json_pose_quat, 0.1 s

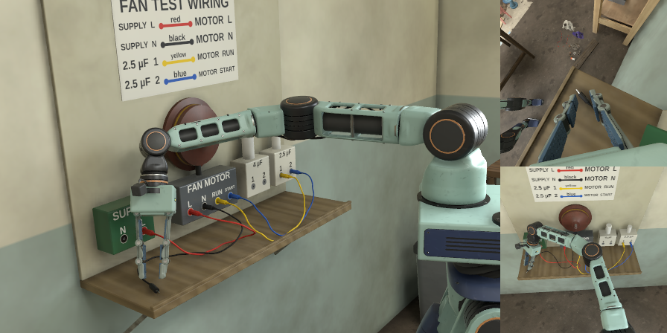R 659 198 49, -8 41 -91, 95 30 5, 30. Camera 96 1273 588, 28 -92 -26, -96 -28 -5
{"arm": {"position": [0.659, 0.198, 0.049], "rotation": [0.155, -0.571, -0.793, -0.146], "gripper": 0.030}}

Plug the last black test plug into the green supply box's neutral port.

{"arm": {"position": [0.660, 0.198, 0.046], "rotation": [0.155, -0.569, -0.796, -0.141], "gripper": 0.033}}
